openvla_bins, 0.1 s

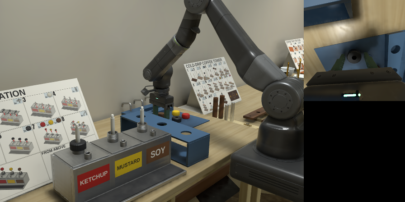R 40 87 1440, -1 96 27, -64 -22 74, 60. Base. Camera 503, 1 -96 -28

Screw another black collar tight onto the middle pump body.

128 128 128 129 128 129 46 128 128 128
